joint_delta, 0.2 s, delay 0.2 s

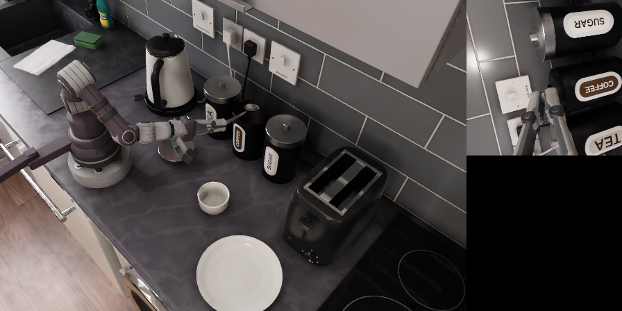R joints 17 36 23 120 -55 -2 20, 268 219 1123, 26 92 -29, 7 -32 -95, 3. Camera 779 -236 1780, -47 47 -75, 68 73 2

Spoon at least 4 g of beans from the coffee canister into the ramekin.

R377291543471730583694497
